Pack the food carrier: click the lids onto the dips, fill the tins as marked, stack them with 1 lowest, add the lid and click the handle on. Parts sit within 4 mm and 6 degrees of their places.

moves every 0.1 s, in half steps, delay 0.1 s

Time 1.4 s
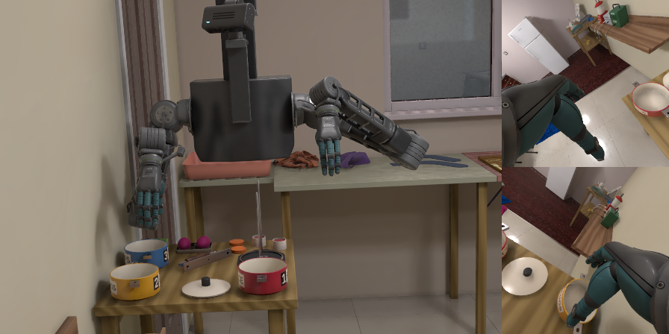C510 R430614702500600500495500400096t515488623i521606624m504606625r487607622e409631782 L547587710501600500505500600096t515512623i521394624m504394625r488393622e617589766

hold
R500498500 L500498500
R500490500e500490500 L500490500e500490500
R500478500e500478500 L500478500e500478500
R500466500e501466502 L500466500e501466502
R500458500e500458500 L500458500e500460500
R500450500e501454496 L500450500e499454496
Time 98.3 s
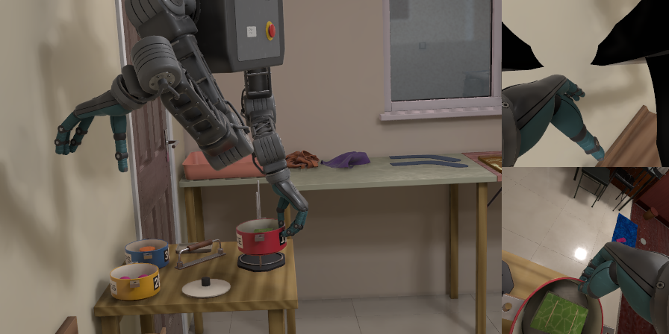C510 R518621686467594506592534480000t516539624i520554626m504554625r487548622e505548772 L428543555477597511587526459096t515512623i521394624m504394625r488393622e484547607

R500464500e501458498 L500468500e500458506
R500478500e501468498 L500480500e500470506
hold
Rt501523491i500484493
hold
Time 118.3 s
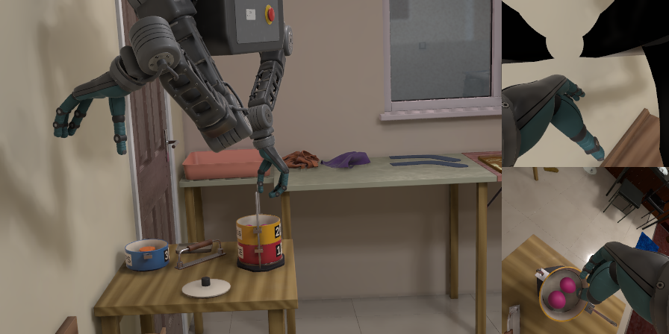C510 R502610745461592497592539504018t515530624i521564625m504563625r487563621e519502810 L428537555477597511587526459096t515512623i521394624m504394625r488393622e483540608

R392536513501494498500
R393544510499494498500
R395544510499494498500
R395544512501494498500
R395544512501494498500
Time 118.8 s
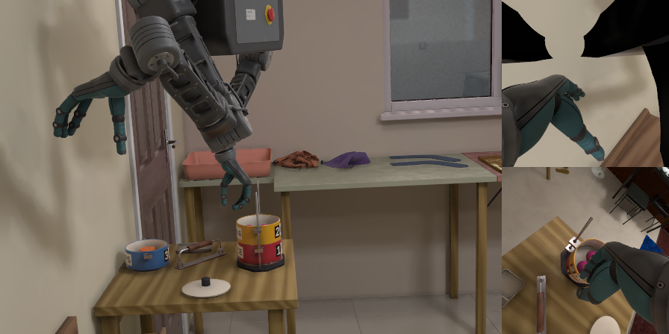C510 R474621748463593495592537509018t515530624i521564625m504563625r487563621e501512806 L428537555477597511587526459096t515512623i521394624m504394625r488393622e483540609

R395544512499494498500
R395542512499494498500
R395544512501494498500
R397544509501492498500
R401542510499494498500
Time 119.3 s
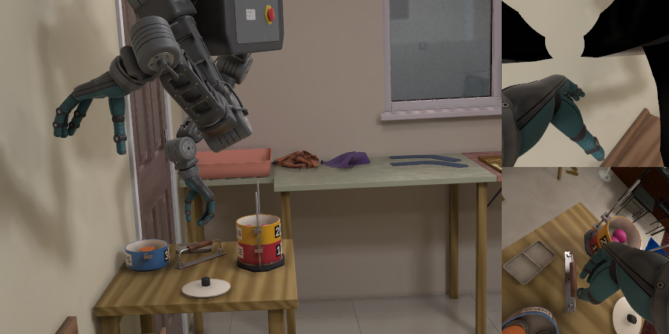C510 R447633751465594493592535515018t515530624i521564625m504563625r487563621e483519797 L428537555477597511587526459096t515512623i521394624m504394625r488393622e483540609

R409536510500494500500
R430528509500496500500
R454520504
R480510503502498499500
R494502502
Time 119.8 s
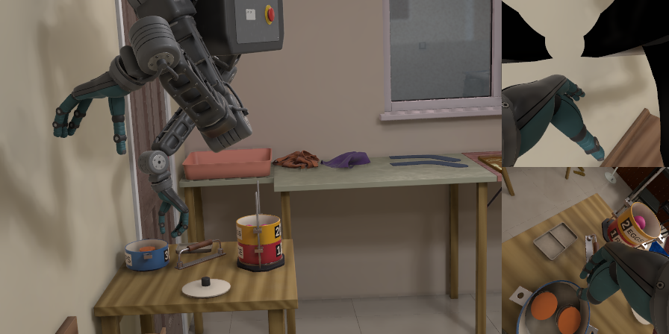C510 R431640753466594492592535518018t515530624i521564625m504563625r487563621e473523788 L428537555477597511587526459096t515512623i521394624m504394625r488393622e483540609

R501500502500500500500
hold
hold
R502512499
R502526499
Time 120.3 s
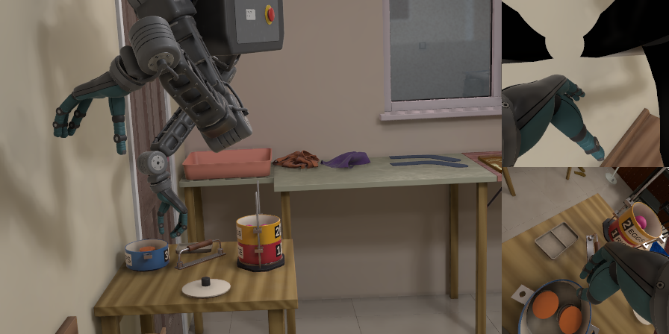C510 R431641753466594492592535518018t515530624i521564625m504563625r487563621e473524788 L428537555477597511587526459096t515512623i521394624m504394625r488393622e483540608

R502532499
R500530500
R501530502
R499530498
R499526498
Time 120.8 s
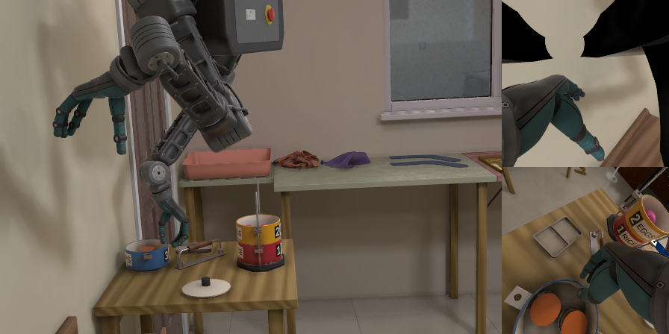C510 R431649753466594492592535518018t515530624i521564625m504563625r487563621e472528782 L428537555477597511587526459096t515512623i521394624m504394625r488393622e483540608

R502522499
R501514502
hold
hold
hold
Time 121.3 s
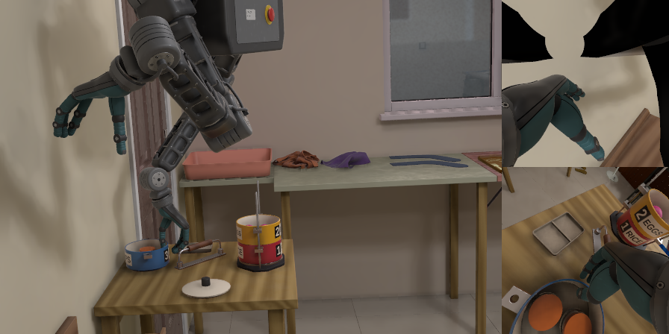C510 R431652753466594492592535518018t515530624i521564625m504563625r487563621e471530780 L428537555477597511587526459096t515512623i521394624m504394625r488393622e483540608

Rt500504500i500495500m500496500r500495500
hold
Rt500504500i500495500m500496500r500495500
Rt500504500i500495500m500496500r500495500
Ri500495500m500496500r500495500
Rt500504500i500494500m500495500r500495500
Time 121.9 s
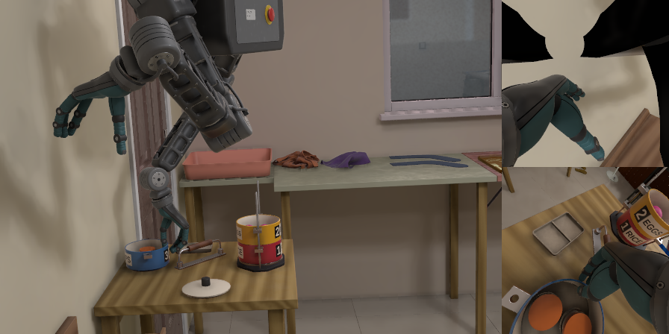C510 R431652753466594492592535518006t515536624i521556626m504557625r487555622e471529780 L428537555477597511587526459096t515512623i521394624m504394625r488393622e483540608

Rt500499500i500494500m500495500r500495500
R502500499m500495500
Rt501508498i499495498m501500500r500496500
Rt501516495i499494496m501500498
Rt501513496i499496498m500501499
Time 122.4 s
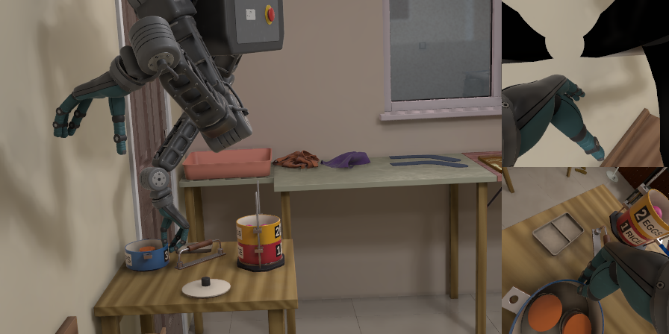C510 R431652753466594492592535518000t515537624i521552626m504552625r487549622e471529780 L428537555477597511587526459096t515512623i521394624m504394625r488393622e483540608

R500496500t501512496i499493497m500498499r500498500
R500490500t501512496i499489496m500496499
R500478500t502514495i499488495e497486519
R504462499500502500500t502516494i499486495m500495498
R516442500501504502500t502519492i499486494
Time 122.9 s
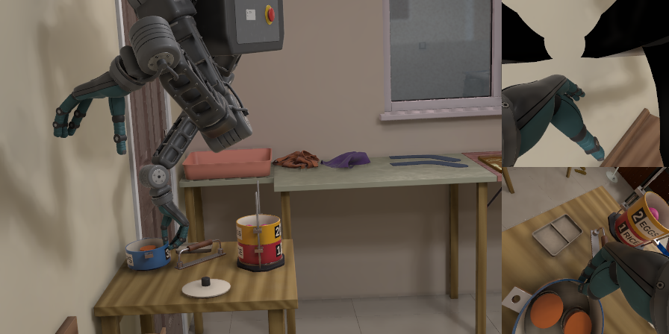C510 R432648753467594492592534517000t515538624i521553626m504553625r487547622e471527784 L428537555477597511587526459096t515512623i521394624m504394625r488393622e483541608

R532426497501506502500t502522491i499485494m501494497
R557422495501506502500t502523491i498484493m501493497
R578432491501506502500
R592446487499508502500r501497498
R594452487499508502500
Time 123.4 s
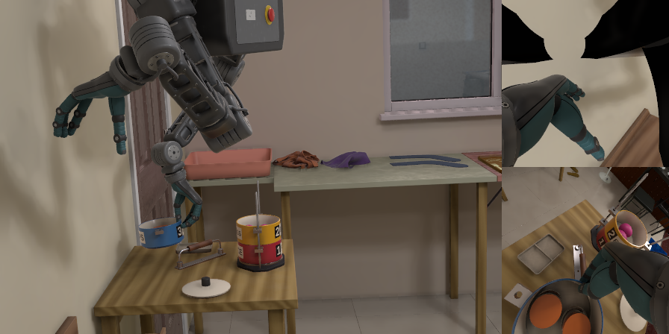C510 R448631751466594495593534512000t514538624i517553626m504553625r487547621e483518798 L428537555477597511587526459096t515512623i521394624m504394625r488393622e483541608

R594452487499506502500
R594452487501506502500
R594454487500506500500
R594454489500506500500
R594454489499506502500
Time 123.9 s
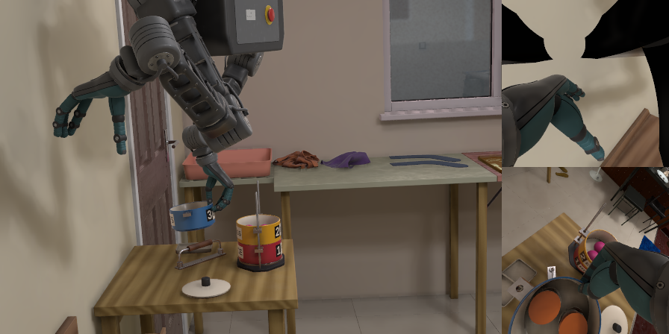C510 R473618748466594497594534507000t515538624i516553626m504552625r488545620e499511806 L428537555477597511587526459096t515512623i521394624m504394625r488393622e483541608

R596452488499506502500t501522491i503483493
R596452486501506502500
R596454488501506502500
R596460488501506502500
R599466490501506502500
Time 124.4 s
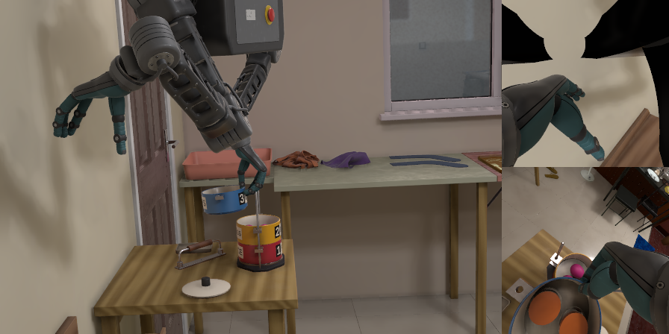C510 R500606745466594499594534501000t514538624i517553626m504552625r488545620e516503810 L428537555477597511587526459096t515512623i521394624m504394625r488393622e483541608

R595476491501506502500
R588486495499506502500
R568492498499504502500t500522491
R547496498501504502500
R522498498
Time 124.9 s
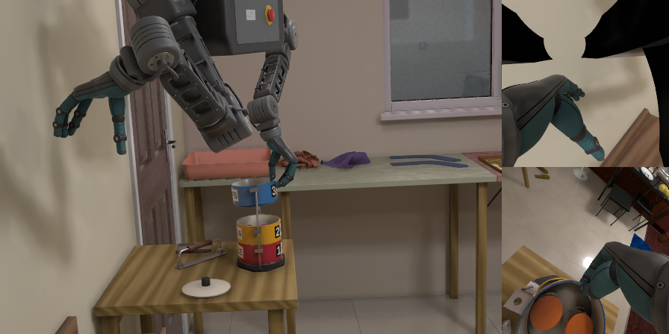C510 R517603743465594500594535497000t513538624i517552625m504553625r488546620e526497810 L428537555477597511587526459096t515512623i521394624m504394625r488393622e483541608

hold
hold
hold
hold
hold
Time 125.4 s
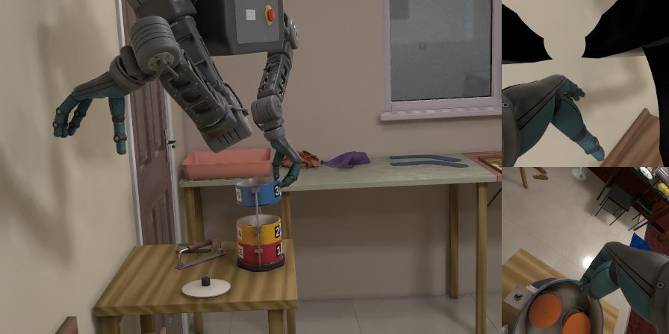C510 R518603743466594501594534497000t513538624i517552625m504552625r488545620e527497810 L428537555477597511587526459096t515512623i521394624m504394625r488393622e483541608

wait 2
R499500504501498510500
R498502509502496516500
R502506506503496512500
R501512502
R498514501
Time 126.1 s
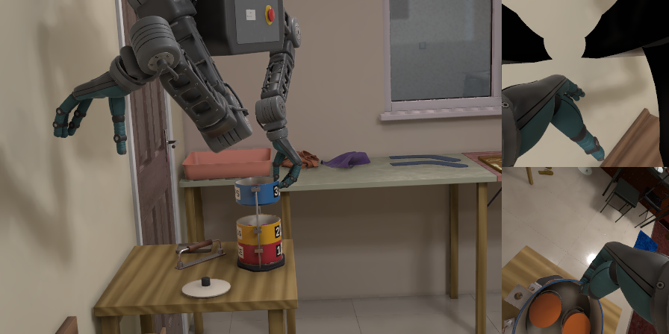C510 R518604744460591501591540499000t513538624i517552626m504552625r488545620e527497809 L428537555477597511587526459096t515512623i521394624m504394625r488393622e483541608

R499514502
hold
hold
R502498499
hold
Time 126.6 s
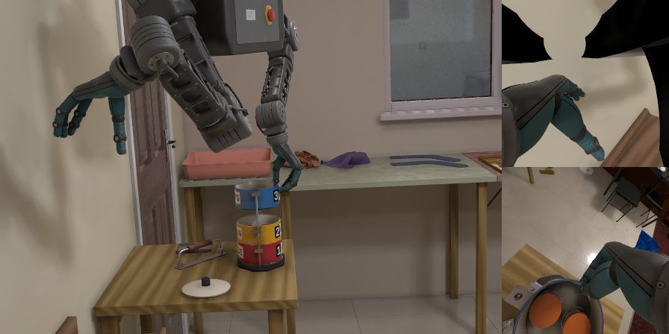C510 R518607744460592501592540499000t513538624i517552625m504553625r488545620e527498809 L428537555477597511587526459096t515512623i521394624m504394625r488393622e483541608

R500498500
hold
R498506501501500504500
R500520500
R499534498501500504500e479528491
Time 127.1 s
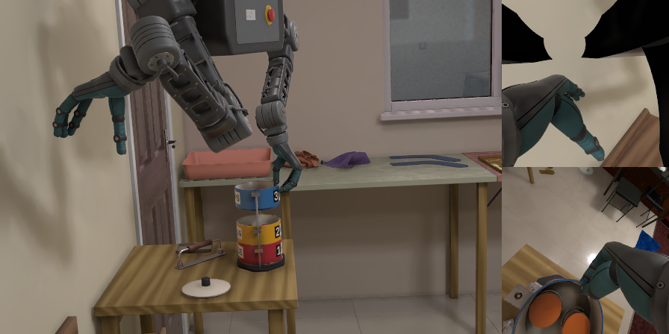C510 R518609744459591502591541500000t513538624i517552625m504553625r488545620e526500809 L428537555477597511587526459096t515512623i521394624m504394625r488393622e483541608

R500542500503500503500e477534490
R498538501e482530488
R500528500e492520492
R498520501e494514493
R500516500e496512493
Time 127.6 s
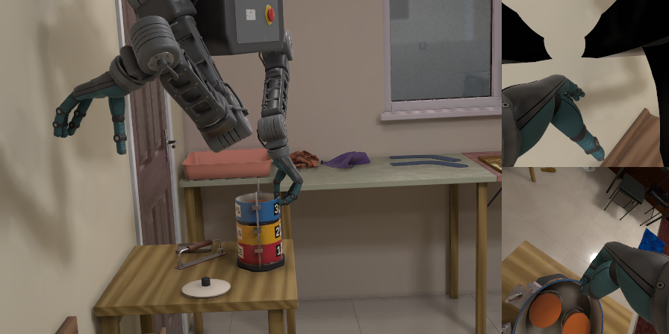C510 R518618744459591503591541500000t513538624i517552626m504553625r488545620e521507807 L428537555477597511587526459096t515512623i521394624m504394625r488393622e483541608

R498512501e499506496
Re501502498
hold
hold
R498502501500500500500t501512496i502490496m500497498r500501500
R496500501t500501500i500499500m500499500r500500501
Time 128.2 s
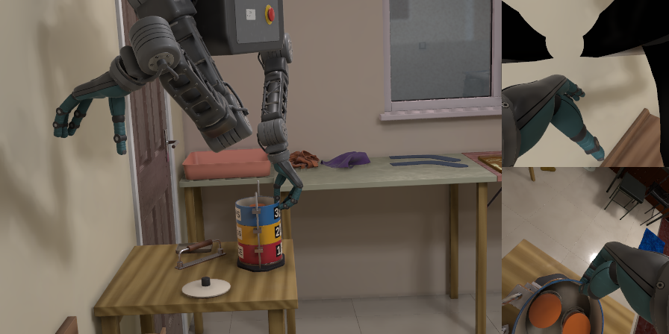C510 R518620744459591502591541500000t513538624i517552625m504552625r488545620e521508806 L428537555477597511587526459096t515512623i521394624m504394625r488393622e483540608

Rt500498500i499502500m500502500r500502500
R498496501t500496500i499504500m500505500r500505500
R498482501500502500500t501492499i499510499m500510500r498514500
R498464499499504498500t501493500i502512499r500517501
R499438498497508497500t501497500i502507500r500512501
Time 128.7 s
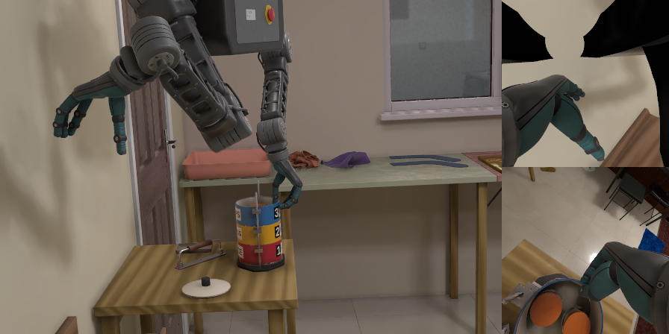C510 R517617744459591503591541499013t514531624i516560625m504560625r487555621e522505807 L428537555477597511587526459096t515512623i521394624m504394625r488393622e483540608

R499416496496510493500i503502500
R488404487497512490500t501501500i503499500
R472408472495516489500
R451434451494518487500
R435464435494518487500i501499500
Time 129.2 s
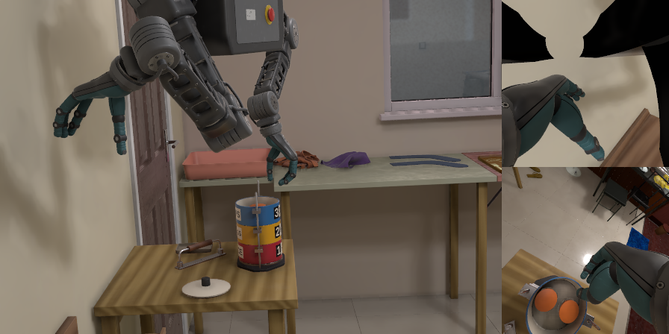C510 R514596740467594504593533487018t515530624i520564625m504563625r487563621e524497810 L428537555477597511587526459096t515512623i521394624m504394625r488393622e483540608

R421498424495514489500
R424520425497512490500
R424532427497512490500
R424532425495512491500
R424532427496512493500
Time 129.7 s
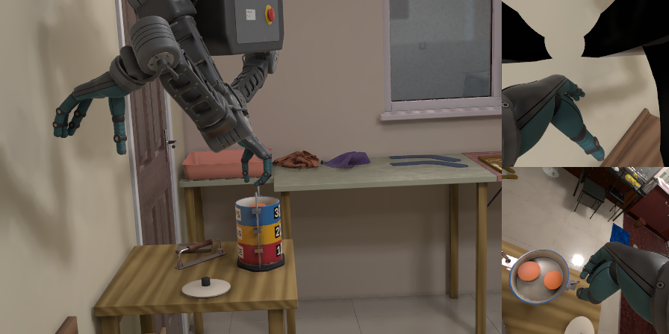C510 R494598721477597504594523475018t515530624i521563625m504563625r487563621e503519801 L428537555477597511587526459096t515512623i521394624m504394625r488393622e483540609

R427534429496512493500
R427534429495512491500
R425536429495512491500
R428544433495512491500
R435556437495514491500
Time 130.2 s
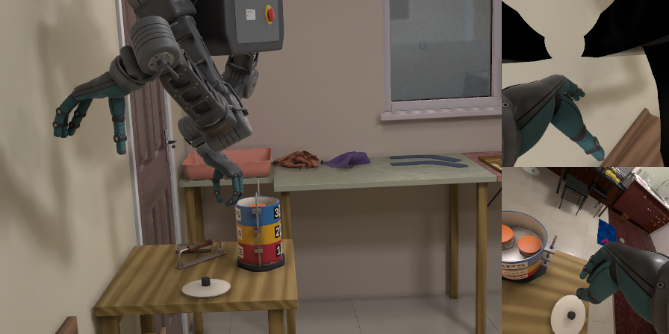C510 R475608702486599503592514464018t515530624i521563625m504563625r487563621e486532784 L428537555477597511587526459096t515512623i521394624m504394625r488393622e483540609

R444570447495514491500
R455582456495514491500
R467594472495514491500
R479602483495512491500
R490600494496512493500
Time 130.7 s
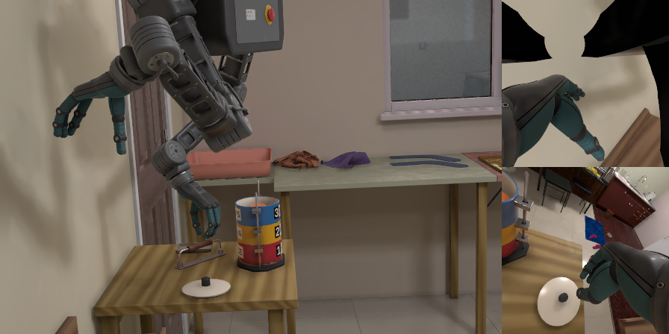C510 R463629691495600501588504452018t515530624i521563625m504563625r487563621e480540766 L428537555477597511587526459096t515512623i521394624m504394625r488393622e483540609

R496592499496510495500
R499570502498508494500
R498546501499506496500
R499522502
hold
